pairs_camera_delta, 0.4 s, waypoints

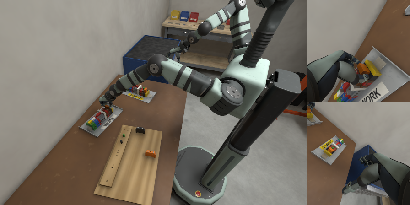R 129 -271 956, -5 74 68, -82 -42 40, 81, tips 13 -10 103, 18 89 104, 3 89 105, -11 90 102. L -300 26 919, -8 76 65, 90 34 -28, 21, tips 13 -16 104, 12 -62 105, 5 -38 53, -8 -36 47. Base. Camera 718, 5 -74 -68

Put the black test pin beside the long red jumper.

R: position x=+0 y=+0 z=+0 | L: position x=+0 y=-5 z=-4 rotation rx=+0.0 ry=+0.0 rz=+0.0 grip=+7 thumb thumb_x=+0 thumb_y=+5 thumb_z=+0 index index_x=+0 index_y=-6 index_z=+0 middle middle_x=+0 middle_y=+1 middle_z=+8 ring ring_x=+0 ring_y=+2 ring_z=+7 | base forward=+0 left=+0 turn_left=+0.0
